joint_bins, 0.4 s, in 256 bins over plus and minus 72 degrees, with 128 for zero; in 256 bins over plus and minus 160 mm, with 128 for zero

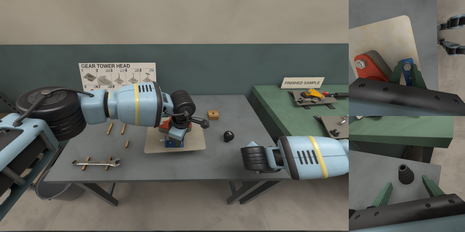R joints 109 50 -125 117 -148 98 143, 460 -396 813, 39 -68 -62, -87 -50 1, 78. L joints 111 6 -101 81 -92 78 -39, 497 -25 860, 1 0 -100, -91 42 -1, 24. Torso joints 426. Base. Head 0 46. Camera 184 0 1336, 70 0 -72, 0 -100 0

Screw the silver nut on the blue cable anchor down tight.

128 128 128 128 128 128 128 182 128 128 128 128 128 128 203 57 128 128 128 128 128 128
